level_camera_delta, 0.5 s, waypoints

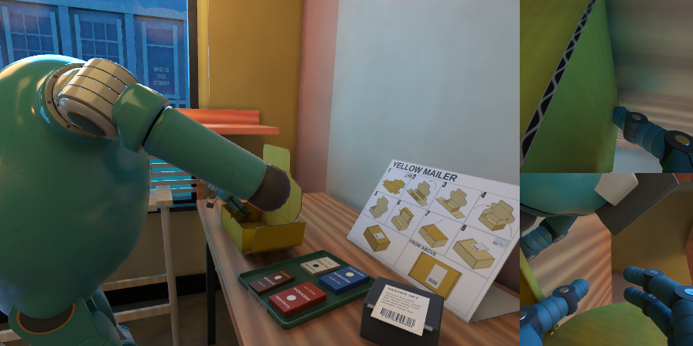R -29 280 1074, -7 40 91, -15 -91 39, 34, tips 0 -26 145, 12 25 147, -12 25 147. L -43 365 1028, 67 74 2, -18 14 97, 3, tips 0 13 143, 12 -8 145, -12 -7 145. Base. Camera 401, 1 20 98, 100 -3 0

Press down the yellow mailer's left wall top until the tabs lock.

R501512496500499500503t500496501i500500500m500500500 L500500500500500500497t500483492i500514493m500523486 B500500500
